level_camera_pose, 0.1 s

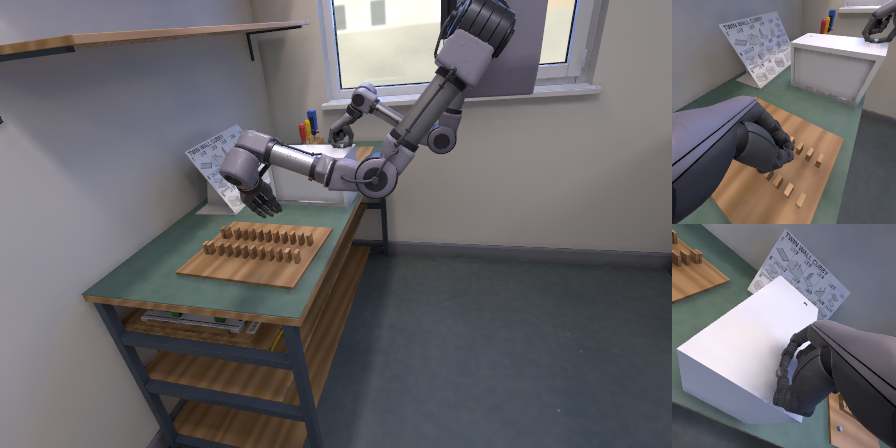R -23 419 1408, 0 100 2, -95 -1 31, 3, tips 15 33 109, 22 56 109, 5 45 64, -12 42 58, -28 40 52. L -217 436 954, 45 87 21, 56 -9 -82, 0, tips 15 -41 124, 21 -51 126, 5 -50 125, -11 -51 122, -29 -52 110. Base. Camera 1417, -5 47 88, 99 11 0
R494605602500600502405499531003t500500500i500500500m500500500r500500500l500500500 L446609488545587521556491418000t500500500i500500500m500500500r500500500l500500500 B500500500

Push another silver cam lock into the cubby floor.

Rt500499500i500501500 L446609489t501497499i500503499m500501499r499499500
